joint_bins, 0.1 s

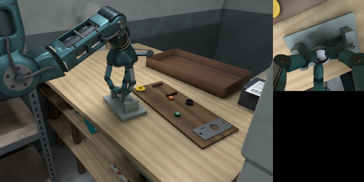R joints -1 -7 120 17 -76 155, 388 39 71, 0 0 -100, -88 -47 0, 20, tips 0 -12 152, 19 11 153, -18 10 152. Torso joints 826. Base. Camera -3 -459 407, 59 65 -48, 75 -67 2

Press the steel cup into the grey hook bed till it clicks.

128 128 127 128 129 128 9 128 128 128 128 128 128 128 128 128 128 128 128 128
